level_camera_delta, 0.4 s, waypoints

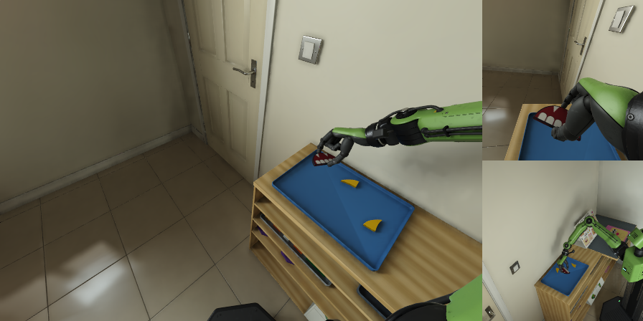R 272 415 424, -39 92 -9, -29 -3 96, 29, tips 15 15 124, 15 74 125, 6 44 67, -10 41 60. Base. Head -7 46. Camera 607, 0 72 70, 100 0 0

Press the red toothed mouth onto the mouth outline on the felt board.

R500455499500500499486t500506500i501494499m500500500r500500500 B500500500
